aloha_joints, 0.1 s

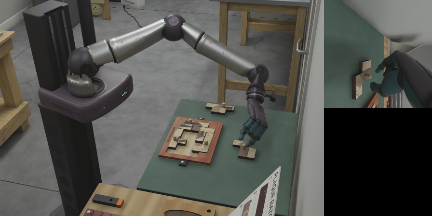R joints -53 77 -54 56 -2 67 48, 639 149 49, -29 -59 -76, 87 -49 5, 14, tips 15 27 124, 15 67 126, 6 44 74, -10 40 66, -21 39 60. Torso joints 701. Base. Camera 1142 -951 982, -51 66 -55, 81 59 -5
[-0.922, 1.346, -0.941, 0.973, -0.039, 1.177, 0.829, 0.15, 0.015, 0.027, 0.124, 0.015, 0.067, 0.126, 0.006, 0.044, 0.074, -0.010, 0.040, 0.066, -0.021, 0.039, 0.060, 0.701, 0.000, 0.000, 0.000]

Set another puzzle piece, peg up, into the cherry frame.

[-0.919, 1.367, -0.935, 0.970, -0.035, 1.165, 0.844, 0.15, 0.015, 0.027, 0.124, 0.015, 0.067, 0.126, 0.006, 0.044, 0.074, -0.010, 0.041, 0.066, -0.021, 0.039, 0.060, 0.701, 0.000, 0.000, 0.000]
